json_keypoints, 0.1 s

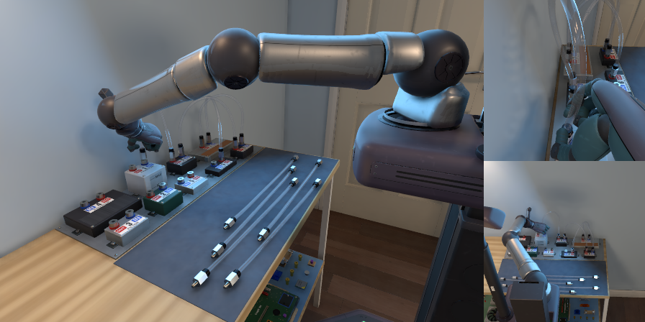R 786 63 126, 57 -15 -81, -25 -97 0, 8, tips 18 30 106, 18 63 108, 6 43 74, -10 40 66, -21 39 59. Base. Camera 85 650 451, 46 -79 -40, -87 -49 -3
{"arm": {"points": [717.6, 81.0, 223.4, 789.3, 76.8, 126.3, 782.4, 50.1, 126.3], "thumb": [17.6, 30.4, 106.4], "index": [18.0, 62.8, 108.1], "middle": [6.4, 43.1, 74.1], "ring": [-9.7, 40.2, 65.9], "little": [-21.1, 38.8, 59.2]}, "base": [0.0, 0.0, 0.000]}

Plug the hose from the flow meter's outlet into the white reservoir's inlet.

{"arm": {"points": [714.0, 82.3, 225.1, 785.3, 76.5, 128.0, 779.3, 53.1, 128.0], "thumb": [17.5, 31.4, 106.3], "index": [18.0, 57.9, 108.1], "middle": [6.4, 43.2, 74.3], "ring": [-9.8, 40.4, 65.7], "little": [-21.2, 39.2, 59.2]}}
